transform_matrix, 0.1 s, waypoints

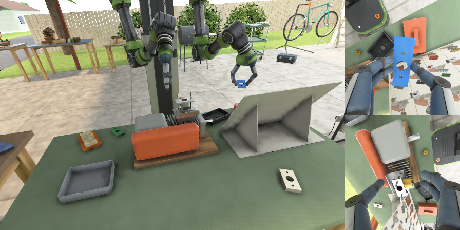R 547 -67 278, 9 -3 -100, -98 20 -9, 77, tips 0 -48 146, 12 47 147, -12 47 147. L 504 313 214, 0 -2 -100, 48 87 -2, 33, tips 0 25 145, 12 -26 146, -12 -26 146. Base. Camera 1222 -172 532, -84 15 -52, 21 98 -6
right matrix: -0.198 -0.976 0.088 0.547 -0.980 0.196 -0.028 -0.067 0.010 -0.091 -0.996 0.278; gripper: 0.077; thumb: 0.000 -0.048 0.146; index: 0.012 0.047 0.147; middle: -0.012 0.047 0.147
left matrix: -0.875 0.484 -0.005 0.504 0.484 0.875 -0.019 0.313 -0.005 -0.019 -1.000 0.214; gripper: 0.033; thumb: 0.000 0.025 0.145; index: 0.012 -0.026 0.146; middle: -0.012 -0.026 0.146
base: 0.000 0.000 0.000

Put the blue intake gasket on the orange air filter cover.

right matrix: -0.006 -0.993 0.122 0.570 -1.000 0.006 0.000 -0.004 -0.001 -0.122 -0.993 0.264
left matrix: -0.930 0.367 -0.007 0.488 0.367 0.930 -0.012 0.374 0.003 -0.014 -1.000 0.142; gripper: 0.019; thumb: 0.000 0.015 0.142; index: 0.012 -0.019 0.145; middle: -0.012 -0.020 0.145
